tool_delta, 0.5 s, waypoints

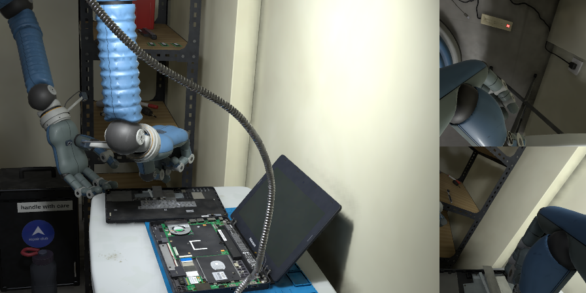R -106 573 1382, 18 90 40, 36 -43 83, 0, tips 37 71 128, 32 77 199, 11 70 120, -18 65 107. L -280 625 1504, 83 17 -53, 15 -98 -9, 46, tips 26 -39 198, 37 -111 200, 7 -110 199, -22 -112 194. Camera 1310, 2 33 95, 100 -7 0

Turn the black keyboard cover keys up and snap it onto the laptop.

R502499503499502499500t500500501i500499500m500500500r500500500 L500500500500500500499t500500500i500500500m500499500
